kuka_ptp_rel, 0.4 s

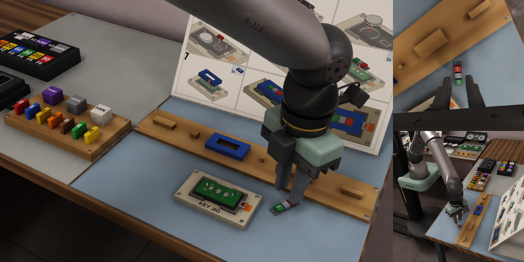R joints 32 43 -6 83 5 55 -10, 525 -355 41, 0 0 -100, -49 -87 0, 22. Torso joints 394. Camera 36 -449 510, 70 37 -61, 49 -87 3

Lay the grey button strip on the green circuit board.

PTP_REL {A1 0.02, A2 1.63, A3 0.12, A4 0.91, A5 0.19, A6 -2.54, A7 -0.10}
